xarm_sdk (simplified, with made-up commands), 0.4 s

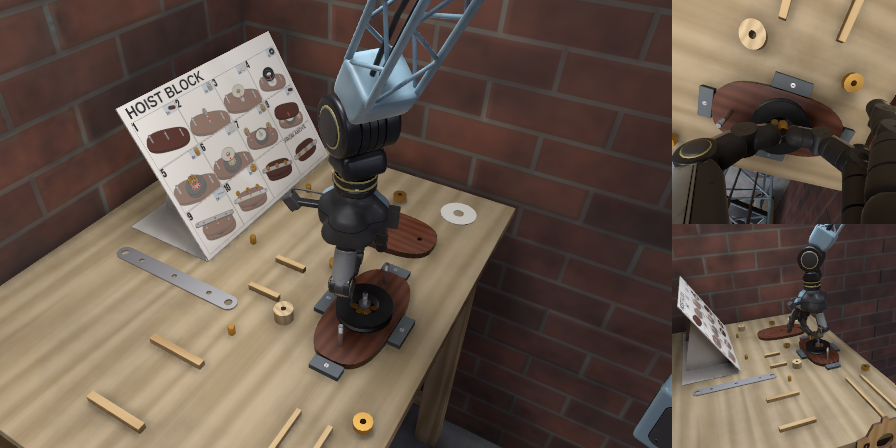R 597 195 76, 1 0 -100, 53 -85 1, 4, tips 0 -16 158, 30 100 175, 0 12 160, -30 98 175. Camera 160 645 688, 56 -54 -63, -68 -73 2
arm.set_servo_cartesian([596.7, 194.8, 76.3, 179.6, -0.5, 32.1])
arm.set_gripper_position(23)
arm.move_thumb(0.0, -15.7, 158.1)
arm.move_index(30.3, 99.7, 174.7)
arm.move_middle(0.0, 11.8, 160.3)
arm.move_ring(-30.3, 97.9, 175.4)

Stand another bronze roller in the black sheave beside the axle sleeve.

arm.set_servo_cartesian([586.4, 188.3, 54.1, 179.6, -0.4, 27.0])
arm.set_gripper_position(0)
arm.move_thumb(0.0, -10.0, 155.0)
arm.move_index(30.3, 99.4, 174.9)
arm.move_middle(0.0, 4.4, 156.8)
arm.move_ring(-30.3, 97.5, 175.6)
